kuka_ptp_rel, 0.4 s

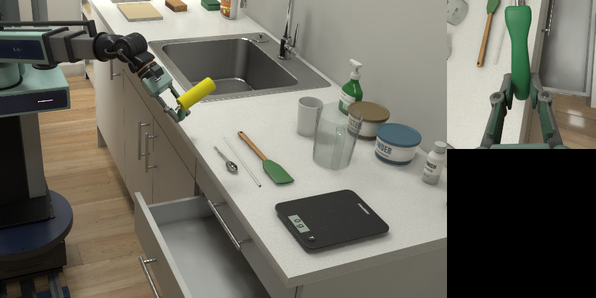R joints -35 104 59 75 0 -54 33, 665 430 359, 62 43 -65, 19 -89 -41, 21. Torso joints 498. Camera 1991 -80 1108, -77 38 -51, 40 91 7

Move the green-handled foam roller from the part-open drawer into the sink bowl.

PTP_REL {A1 -6.73, A2 1.75, A3 -16.2, A4 -16.5, A5 0.39, A6 -2.25, A7 4.30}
GRIP(0.0)
